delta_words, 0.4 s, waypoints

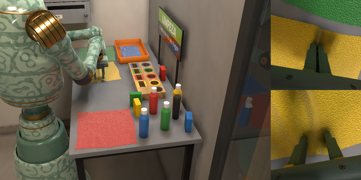R -212 749 1373, 0 100 7, 98 -1 18, 35. L -241 749 1541, -1 100 6, 98 0 18, 2. Base. Camera 763, 0 52 85, 100 0 0

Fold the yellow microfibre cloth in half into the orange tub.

R down 3 tipright 1 close 8 L down 2 tipaway 0 close 1 B500500500
